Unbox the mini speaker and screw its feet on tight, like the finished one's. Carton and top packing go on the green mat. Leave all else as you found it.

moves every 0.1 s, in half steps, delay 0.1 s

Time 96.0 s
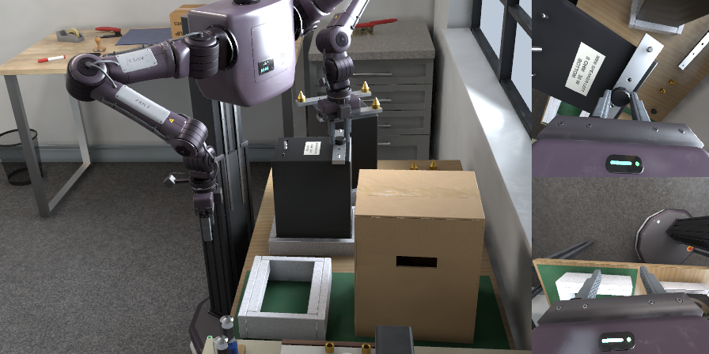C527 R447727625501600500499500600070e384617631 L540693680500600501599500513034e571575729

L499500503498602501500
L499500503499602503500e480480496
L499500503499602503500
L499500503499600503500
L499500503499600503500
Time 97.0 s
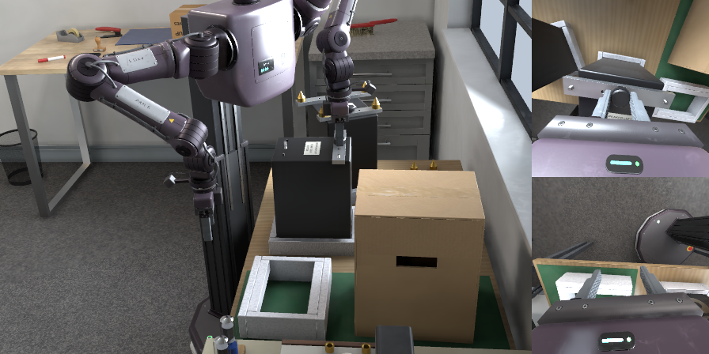C527 R447727625501600500499500600070e384617631 L540693680500600500476500403034e558565726

L499500503500600500500
L499500503500578500500
L499500503500538500500
hold
hold
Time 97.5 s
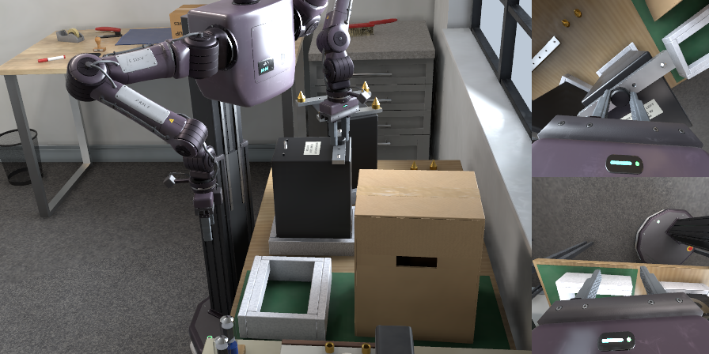C527 R447727625501600500499500600070e384617631 L540693680500600500422500437034e554562725

L499500503500500500510
L499500503500500500509
hold
hold
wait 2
L500498504498492501500
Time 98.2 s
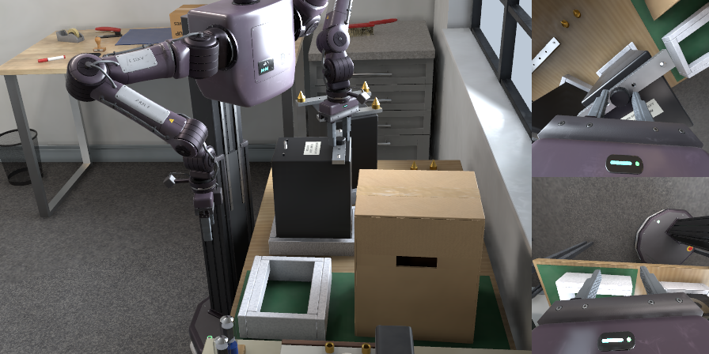C527 R447727625501600500499500600070e384617631 L540693680500600500422500437043e554562725

L500498504500454500500e510504502
L502500504500416500500
L501500502500398500500
L499500503500394500500
L499498503500394500500e524516504
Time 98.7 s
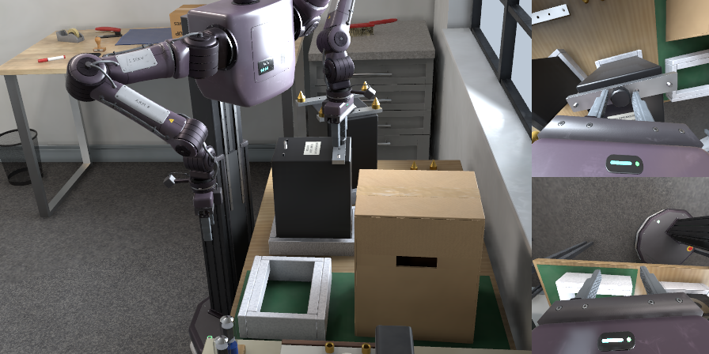C527 R447727625501600500499500600070e384617631 L540693680500600500475500403043e561566726

L499498503500396500500
L499498503500394500500
L499500503500394500500
L501500502500394500500e521520503
L502500504500394500500
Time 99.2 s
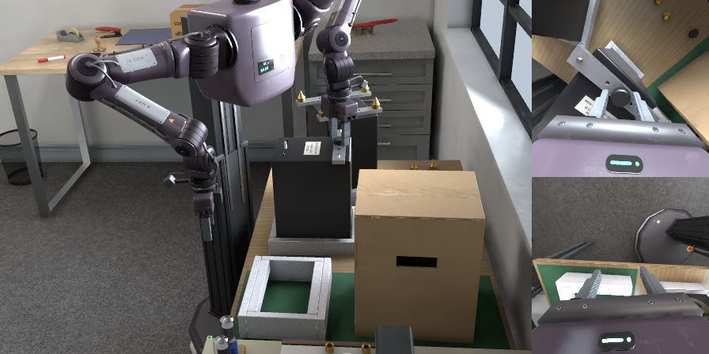C527 R447727625501600500499500600070e384617631 L540693680500600500569500427043e568571728

L499498503500396500500
L497500504500396500500
L499500503500394500500e518520500
L500498504500394500500
L500498504502394499500
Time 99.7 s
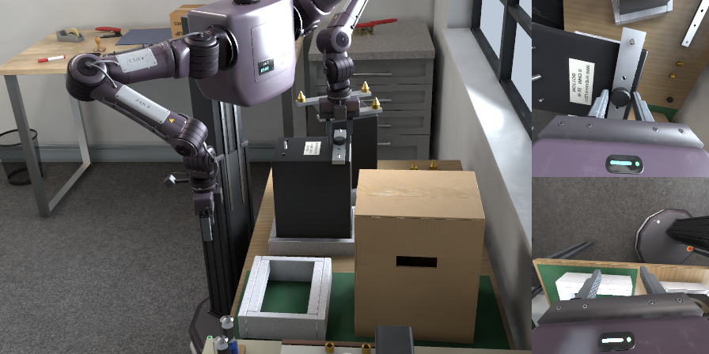C527 R447727625501600500499500600070e384617631 L540693680500600500598500519043e574577730

L499500503502394499500e515520499
L501500502500394500500
L499498503500396500500
L499498503500394500500e514522502
L499500503500394500500
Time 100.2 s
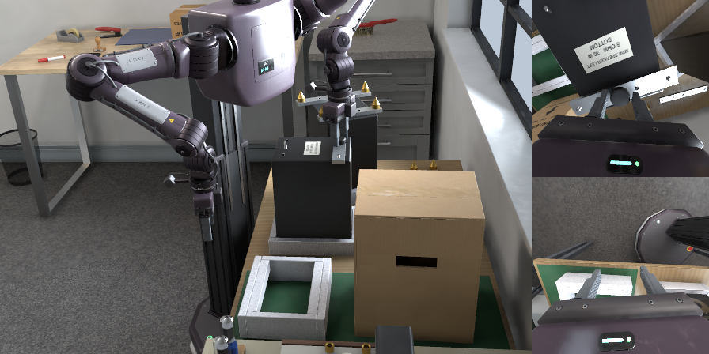C527 R447727625501600500499500600070e384617631 L540693680500600500537500593043e578583731

L499500503500394500500
L501500502500394500500e512520501
L501500502500396500500
L500498504500396500500
L498498505500394500500e509520500
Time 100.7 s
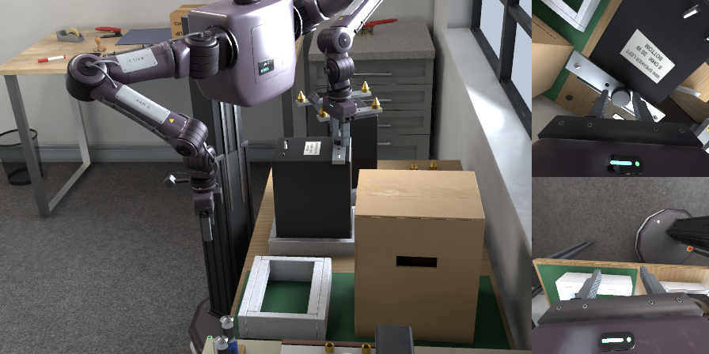C527 R447727625501600500499500600070e384617631 L540693680500600500441500581043e582590732

L500500504500402500500
L499500503500440500500
L499500503501478502500
hold
L499498503500500500460
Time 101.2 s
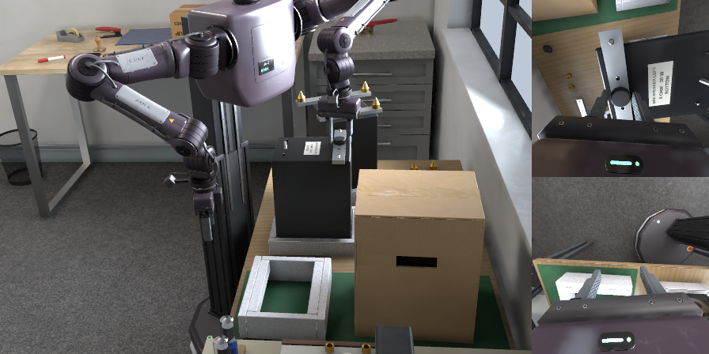C527 R447727625501600500499500600070e384617631 L540693680499600500406499535043e583593732

L499498503500502500460
L499498503500502500460
hold
hold
L500500504500500500465
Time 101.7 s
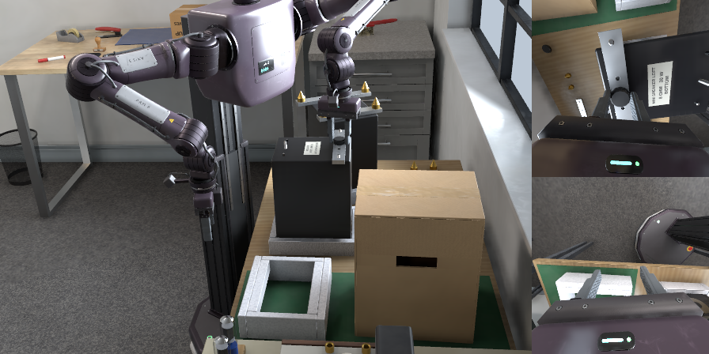C527 R447727625501600500499500600070e384617631 L540693680499600500407499536034e583593732

L500500504500506500500
L500500504500542500500e494488496
L500500504499582498500
L500500504499600498500
L499500503498602501500e488478497
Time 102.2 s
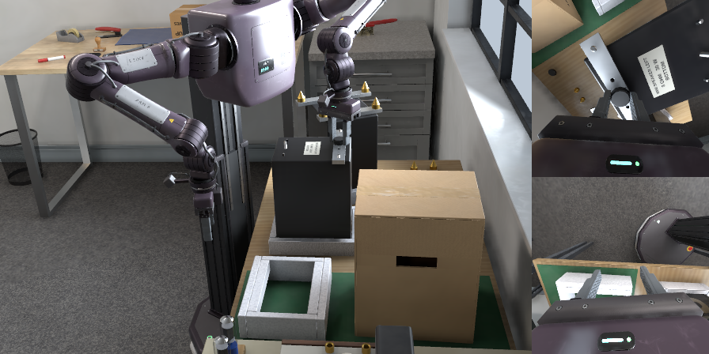C527 R447727625501600500499500600070e384617631 L540693680500600500436500577034e582590731

L499500503498604501500
L499500503497604499500
L499500503497602499500e487480495
L499500503498602501500
L499500503498604501500
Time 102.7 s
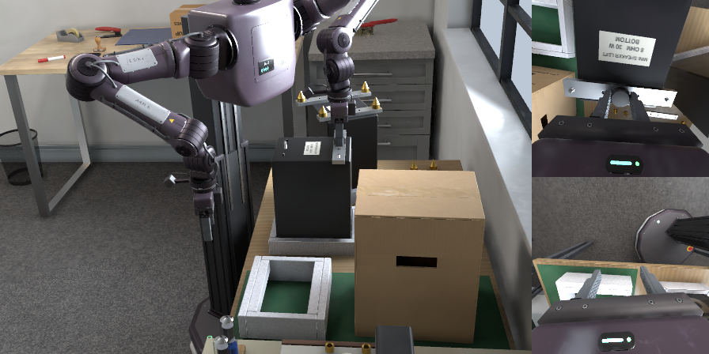C527 R447727625501600500499500600070e384617631 L540693680500600501528499596034e578583730

L499500503498604501500e486478498
L499500503498602501500
L499500503498602501500
L499500503498604501500e484478499
L499500503498604501500
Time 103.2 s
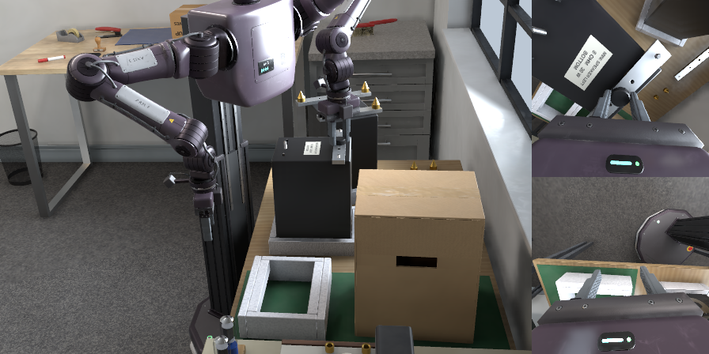C527 R447727625501600500499500600070e384617631 L540693680501600501596499529034e573577729

L499500503499602503500e483478497
L499500503499602503500
L499500503499604503500
L499500503499602503500e479480497
L499500503499602503500
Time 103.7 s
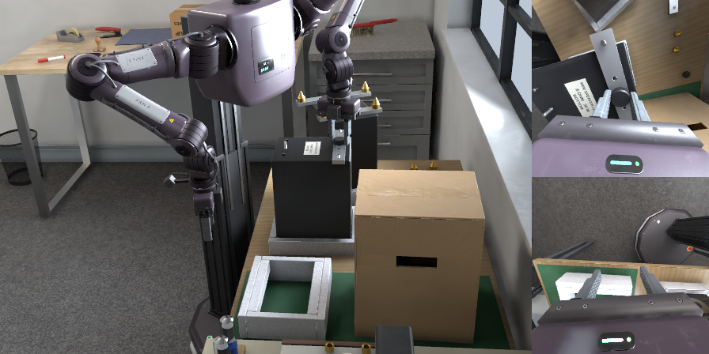C527 R447727625501600500499500600070e384617631 L540693680500600500578500438034e567571728

L499500503501604502500
L499500503500606500500
L500500504500608500500e472480491
L500500504500608500500
L499500503500606500500
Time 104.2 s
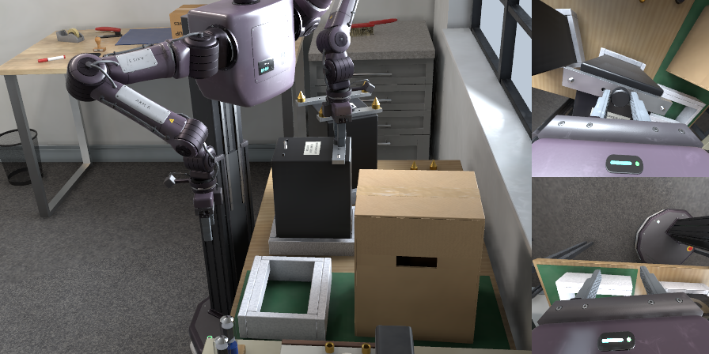C527 R447727625501600500499500600070e384617631 L540693680500600500493500400035e561566726

L499500503500606500500e469482490
L499500503498602501500
L499498503500564500500
L499498503500524500500
L501498502
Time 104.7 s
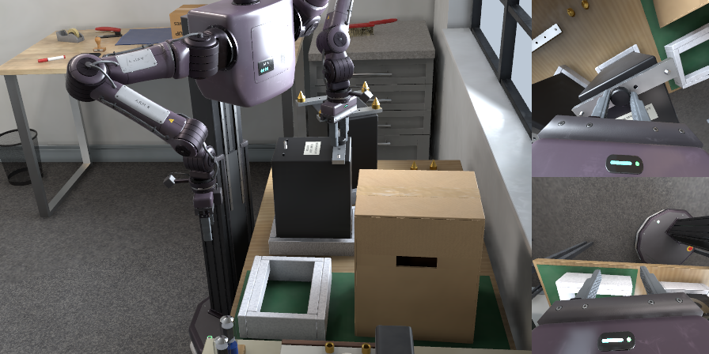C527 R447727625501600500499500600070e384617631 L540693680500600500433500426035e555563725

hold
L501498502500502500511
hold
hold
hold
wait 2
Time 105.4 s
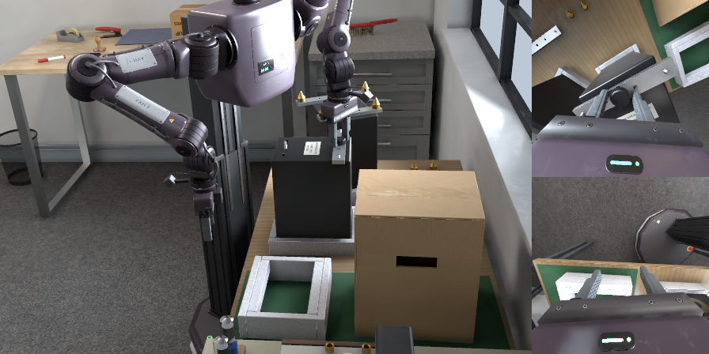C527 R447727625501600500499500600070e384617631 L540693680500600501432500426046e555563725

L501496506
L511482515498494501500
L527470525498486501504
L547476542500478500500
L570488564501468497500e545504567
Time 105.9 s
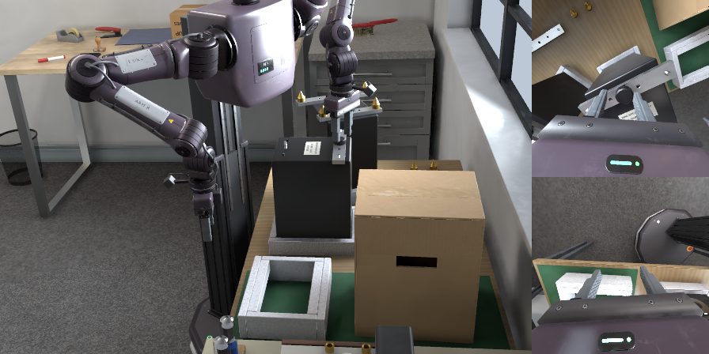C527 R447727624501600500499500600070e384617631 L545688684500600500440500420050e558560734

L572500563500466500500e573530578
L571506561500466500500e580546584
L569508560500464500500e571556588
L564510560502464499500e562562592
L562512561502466499500e552570595
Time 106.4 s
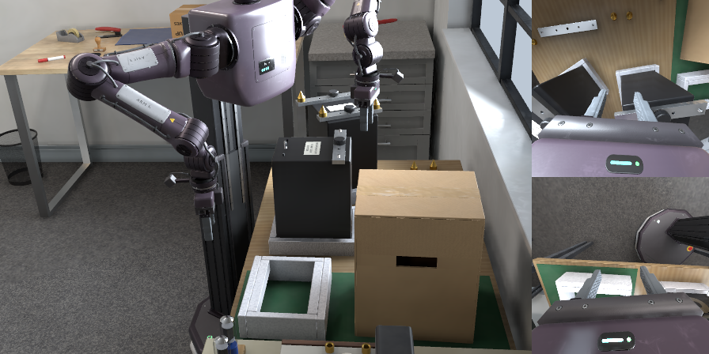C527 R447727625501600500499500600070e384617631 L565690701499600500470499405050e577573759

L565514562499466498500e541576596
L565518562499466498500e530580594
L562520561499464498500e517584592
L561522557499464498500e507586585
L559524558500466500500e498582579
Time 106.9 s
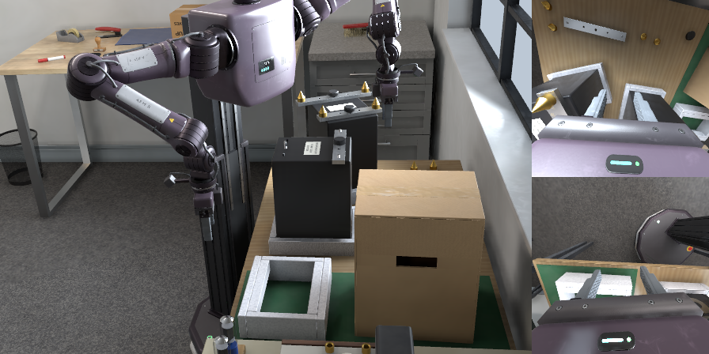C527 R447727625501600500499500600070e384617631 L582695717500600498502498400050e584596786

L554526558500466500500e489566565
L553528559500466500500e483552552
L551530556500464500500e482544542
L548534555502464499500e483542539
L546534554502466499500e484538532
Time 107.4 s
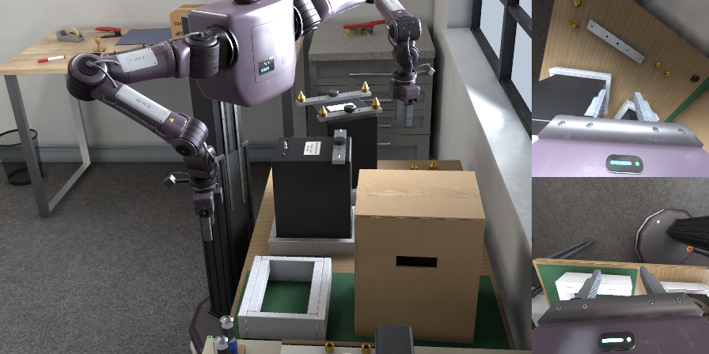C527 R447727625501600500499500600070e384617631 L597704733499600498535499406050e579611801

L544536555502466499500e485530525
L540538552502466499500e487522519
L537538549502466499500e491520518
L534540548502466499500
L534540548500466500500
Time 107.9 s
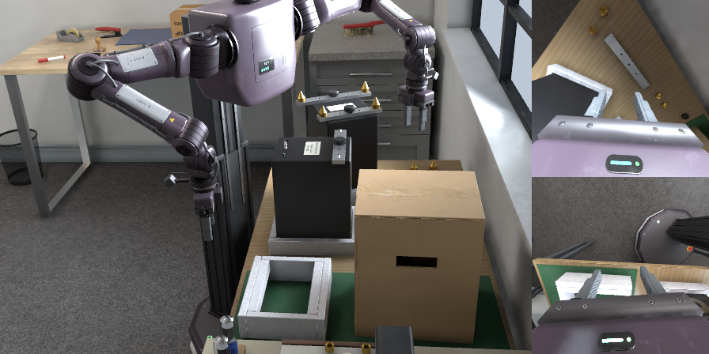C527 R447727625501600500499500600070e384617631 L608715747499600500564500423050e576618806

L532540544499466498500
L528542544502464499500
L525542543500464500500
L526540541499466498500
L524540542499466498500e499512498
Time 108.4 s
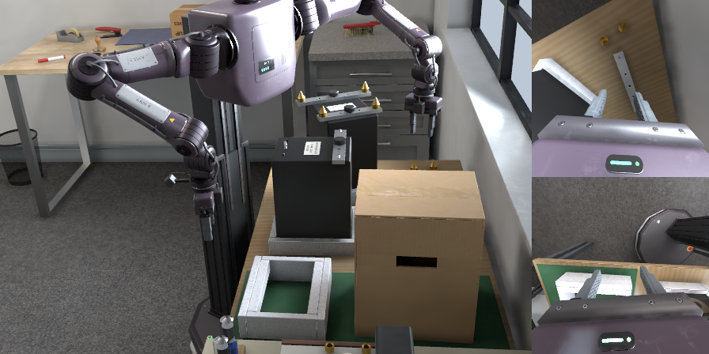C527 R447727625501600500499500600070e384617631 L617726759500600500586500448050e575620807

L522540541500466500500e504512494
L521538539500466500500e506508490
L522538536500466500500e507506488
L520538537502466499500
L521536534502466499500
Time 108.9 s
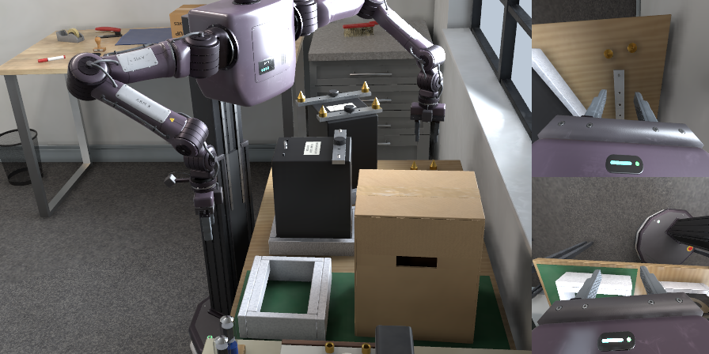C527 R447727625501600500499500600070e384617631 L623738769499600500598501479050e577622805

L521536534499466498500
L519536535499466498500
L520534537500464500500
L522534536500462500500
L523536535499464498500
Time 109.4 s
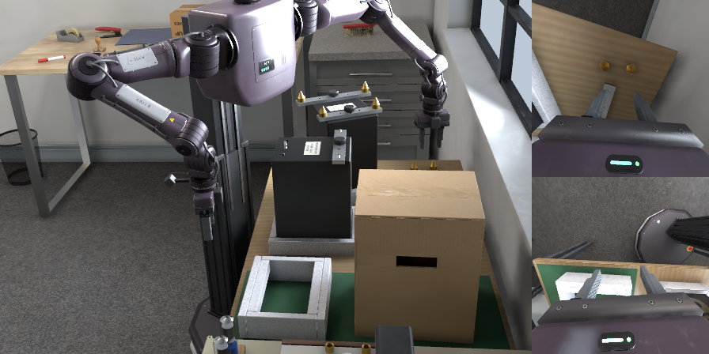C527 R447727625501600500499500600070e384617631 L629748779499600500599501514050e580626800

L523536534501466497500
L518536529502468499500
L514534524500472500500
L511528519500480500500
L508522512499488498500
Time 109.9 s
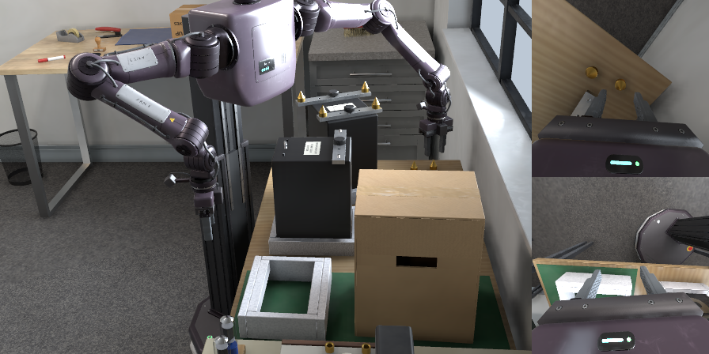C527 R447727625501600500499500600070e384617631 L635758787499600500592501540050e583633794

L503514505499494498500
L500506504
L498502501
hold
hold
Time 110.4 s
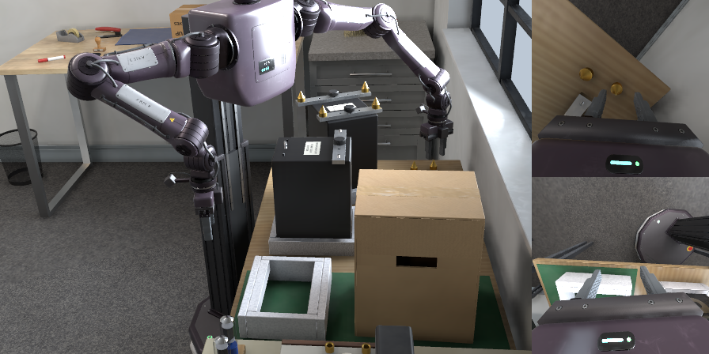C527 R447727625501600500499500600070e384617631 L635761787500600500590500543050e583635792

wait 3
L497496499
hold
L497498499
hold
hold
L496506497500498500488
L494514496
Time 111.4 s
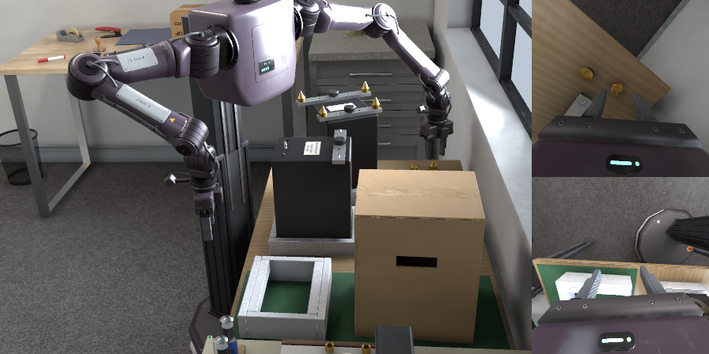C527 R447727625501600500499500600070e384617631 L635761787500600500590500543050e583636792

L491524495
L490530494502498499500
L493530494
L497526499
L498520501
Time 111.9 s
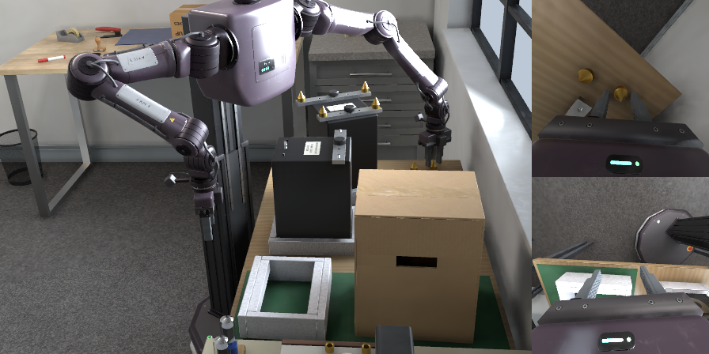C527 R447727625501600500499500600070e384617631 L634769786500600501590500544038e584641788

L498514501
L499506498
hold
L498498501
L498498501500500500462
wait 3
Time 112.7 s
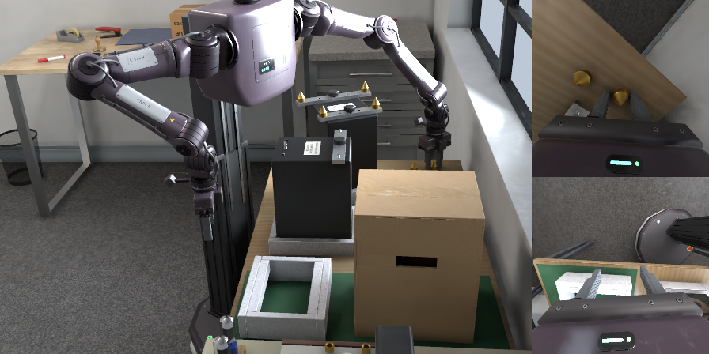C527 R447727625501600500499500600070e384617631 L634771785500600501590500544038e584643786

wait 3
L498498501
hold
hold
L497470499
L494442496500496500500
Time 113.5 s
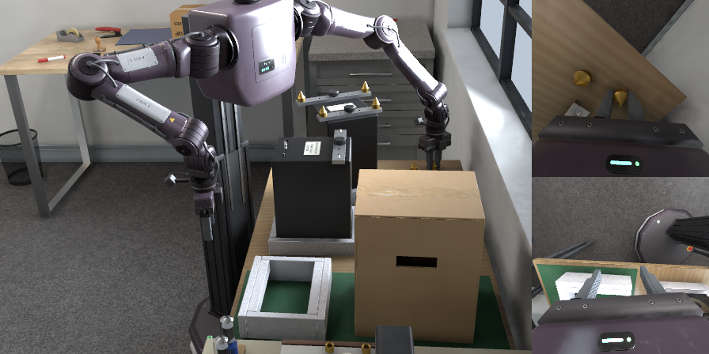C527 R447727625501600500499500600070e384617631 L633771785500600501590500544025e584641788

L484434485500484500500
L473442471500472500500
L468446464500466500500
L469448464498464501500
L470448465498464501500
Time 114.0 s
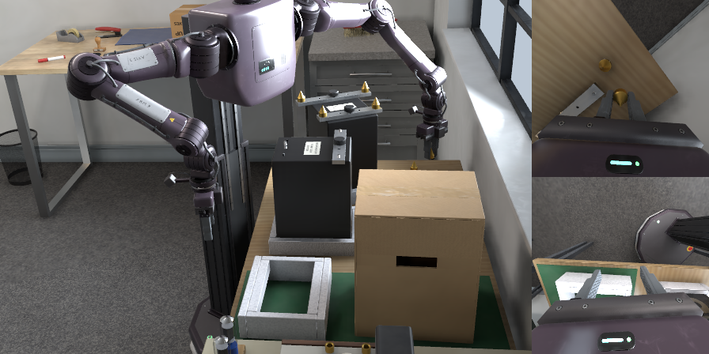C527 R447727625501600500499500600070e384617631 L628755779500600501578500563025e580630800

L470448465500466500500
L469448464500466500500
L471446463500466500500
L470444461500466500500
L470444461500466500500
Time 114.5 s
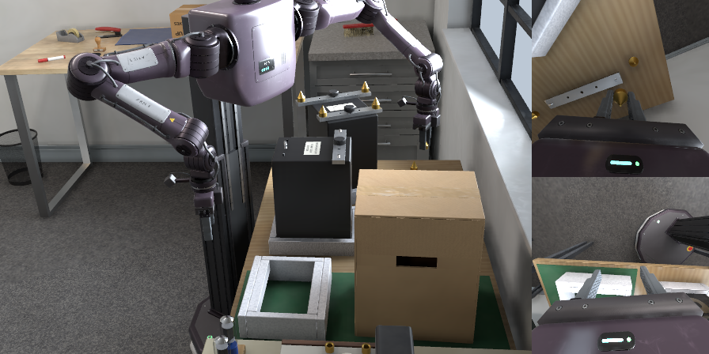C527 R447727625501600500499500600070e384617631 L620740769500600500553500585025e575625807

L469444459500466500500
L469444457501466502500
L468442456499464503500
L467444454498464501500
L466444452500466500500
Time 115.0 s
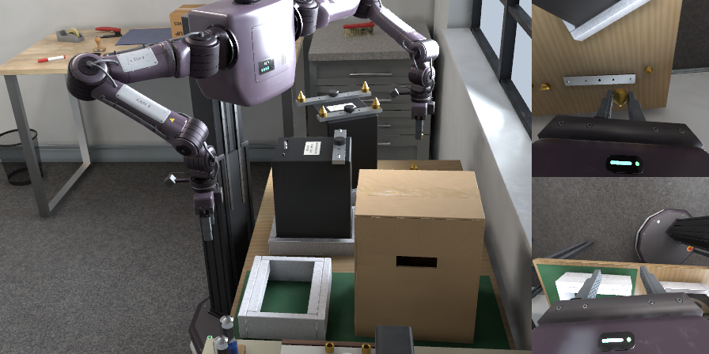C527 R447727625501600500499500600070e384617631 L612725757500600500522500597025e572622810

L463444451500466500500
L462446447500466500500
L462450447498464501500
L461452446498464501500
L459452442498466501500
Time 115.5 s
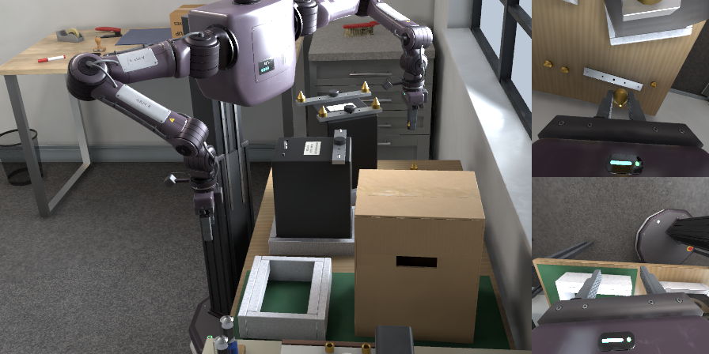C527 R447727625501600500499500600070e384617631 L602710743501600499489501599025e575621808

L458454440498466501500
L456458439498464501500e531492463
Re503500496 L454460440501464502500e533478453
L453462438501466502500e535468448
L453464438500466500500e532464442
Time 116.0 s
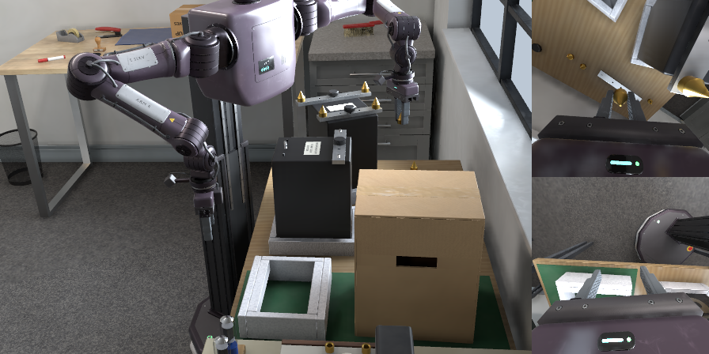C527 R447727625500600500499500600070e384617631 L591699726501600499458501591025e583617797

L450468437499464503500e530458437
L448470436499464503500e526452425
L449472436501466502500e522440421
L449474436501466502500e512430414
L447474435500464500500e504428412
